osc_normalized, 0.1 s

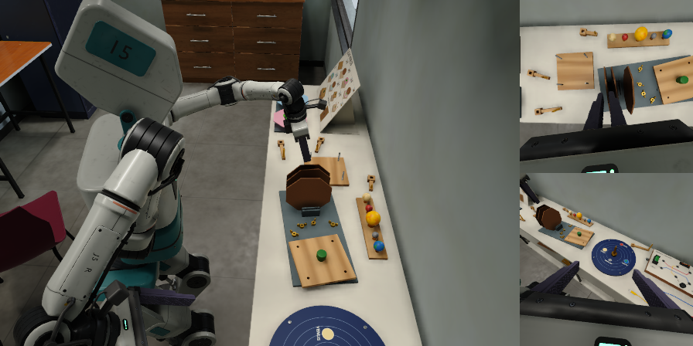R 184 -479 325, 73 18 -66, 21 -98 -2, 128. L 571 126 203, 26 -2 -97, -11 -99 -1, 14. Base. Camera 249 -797 986, 13 74 -67, 98 -18 -1

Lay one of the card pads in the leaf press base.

[0.000, 0.000, 0.000, 0.000, 0.000, 0.000, -1.00, 0.013, -0.007, -0.050, 0.000, 0.000, 0.000, 0.79, 0.000, 0.000, 0.000]
